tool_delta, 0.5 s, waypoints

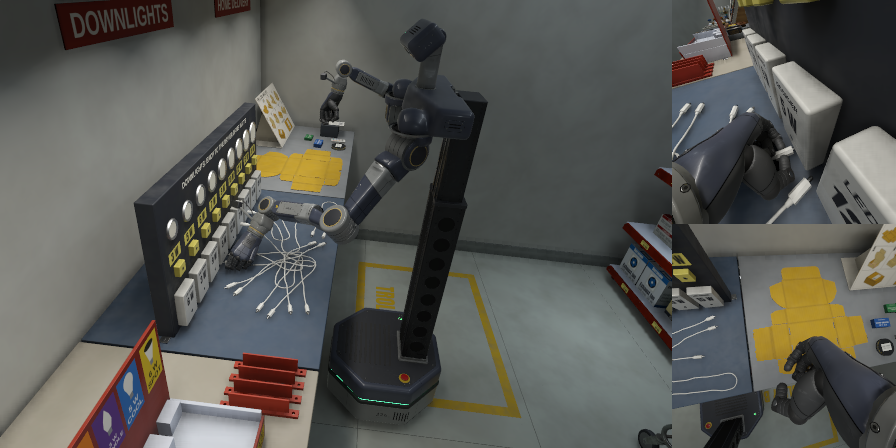R 21 548 1791, 23 82 -53, -65 53 54, 10, tips 17 29 106, 18 65 108, 6 43 75, -10 41 66, -21 39 59. L -292 854 1134, -46 88 7, 16 1 99, 0, tips 17 -35 105, 19 -57 107, 6 -43 73, -10 -40 65, -22 -40 59. Base. Camera 850, 4 50 86, 100 -8 0

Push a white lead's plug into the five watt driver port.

R500500500500500500499t500501500i499500500m500500500r499500500l500500500 L502502462496500498499t502489496i502511495m500500494r500500494l501499496
